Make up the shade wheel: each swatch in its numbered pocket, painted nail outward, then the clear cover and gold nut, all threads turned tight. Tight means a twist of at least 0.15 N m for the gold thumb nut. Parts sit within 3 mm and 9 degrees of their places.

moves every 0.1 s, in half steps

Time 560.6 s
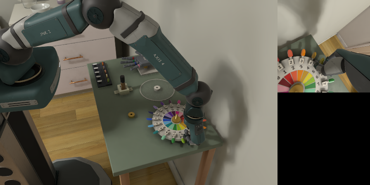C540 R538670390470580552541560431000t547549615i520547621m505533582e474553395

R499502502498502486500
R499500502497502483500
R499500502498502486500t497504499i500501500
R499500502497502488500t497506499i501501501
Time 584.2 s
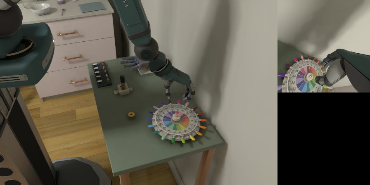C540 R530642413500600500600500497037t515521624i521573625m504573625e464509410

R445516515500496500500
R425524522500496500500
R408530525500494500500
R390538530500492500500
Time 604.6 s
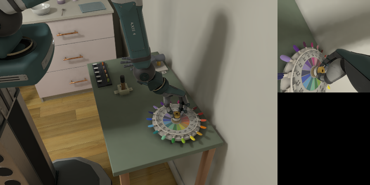C540 R532663412513594470591500541019t516529624i522564625m504564625e475527413

R503498497515520505500
R504498495525534507500t503528489
R503498493535546509500t503530488
R503498493541556507500i498480492m500489495
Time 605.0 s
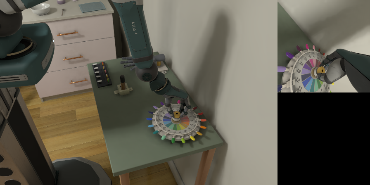C540 R532663412503599485598500519019t514529624i522563625m504563625e475527411

R501498492542560503500t505531487
R500498491543560497500t507534485i497478491m500488495
R499500488543562493500t509537483i497477490m501487495
R496500489544560489500
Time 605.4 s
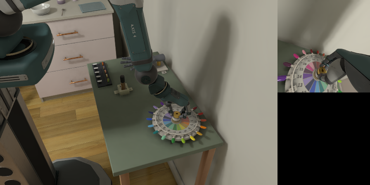C540 R532663412505599515597499475018t511530624i522562625m504563624e475527409

R494500489541554485500t511536483i498476489
R495500491532540486500
R498500495517520492500
hold
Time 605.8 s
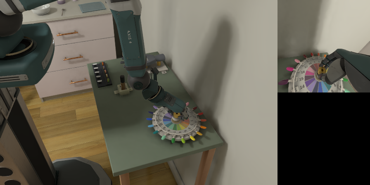C540 R532663412519593533586500450017t510531623i524562626m504564624e476529407

R500498496501502498500t514535484
hold
hold
Rt507519494i497487495m500493498
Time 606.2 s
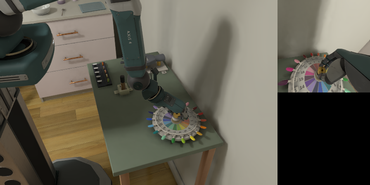C540 R532663411519592533586500449017t511530624i524562626m504563624e476530407

Rt499500500i500499500m500500501
Rt499498500i500502500m500502501
Rt499497499i501504499m500505500
Rt501491499i500511499m500512500
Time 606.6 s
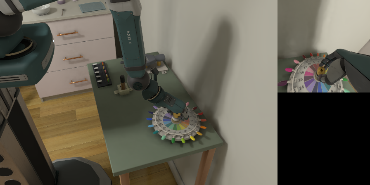C540 R532663411520592533586500448022t510527624i524564626m504564625e476529407

Rt503490500i499512499
Rt504493501i498508500m500505501
Rt503498501i498502500m500501501
R501500503494492504500i498499500
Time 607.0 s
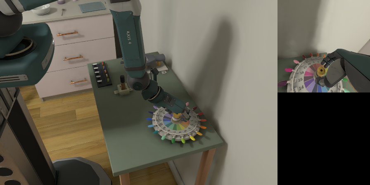C540 R532663411520592533586500448042t514518624i522575625m504574625e476529407

R503500503483478510500t501501500
R504498506468458514500t501501500
R505498509454438515500
R504498511445424511500
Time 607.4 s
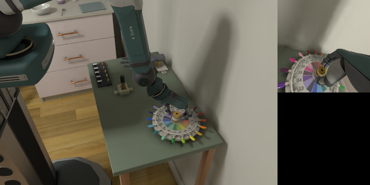C540 R532663411505599515597499475041t515519624i521574625m504575625e475527408

R500500511441418505500
R497500512443420496500
R495502511449430491500
R495502507463450490500
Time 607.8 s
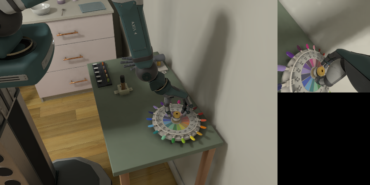C540 R532663412506598480597499525040t515519624i521574625m504575625e475527412

R497502503483476495500
hold
hold
Rt500505500i500496500m500495500
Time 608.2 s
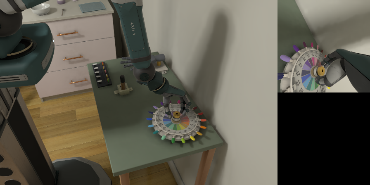C540 R532663412513594470591500541040t515519624i521574625m504574625e475527413

hold
Ri500496500m500495500
Rt500504500i500496500m500495500
Rt500504500i500496500m500495500
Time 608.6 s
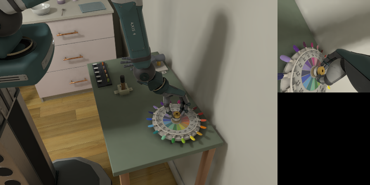C540 R532663412513595470591500541030t515524624i521570625m504569626e475527413

Rt500504500i500496500m500495500
Rt500504500i500496500m500495500
Rt500504500i500496500m500499500
Rt501506499m500497499
R498500499500500500500t502520494i499489497m500493497
Rt503532487i499481493m500488495
